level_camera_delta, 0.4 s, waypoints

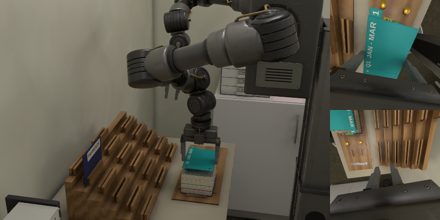R 25 570 1526, -15 99 -5, -99 -15 4, 28. L 121 716 1292, 0 100 0, 98 0 -21, 104. Base. Camera 830, 0 38 92, 100 0 0

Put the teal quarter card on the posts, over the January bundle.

R500500500 L500510498500500500490 B500500500
